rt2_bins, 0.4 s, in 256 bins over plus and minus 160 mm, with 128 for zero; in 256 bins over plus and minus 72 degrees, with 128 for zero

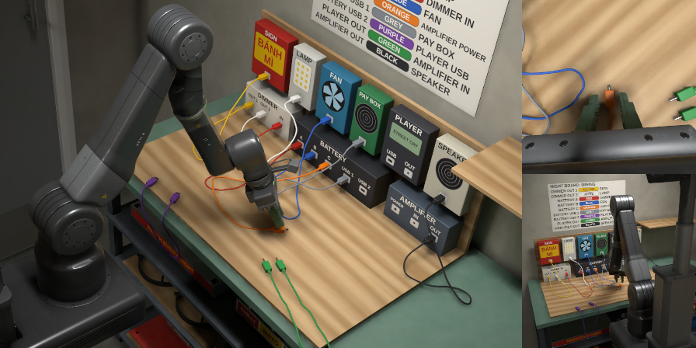R 564 -99 60, 33 -25 -91, -60 -80 0, 28. Base. Camera -456 -1138 1357, 53 58 -63, 77 -63 7

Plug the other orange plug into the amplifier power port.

0 128 127 107 128 128 128 190 128 128 128
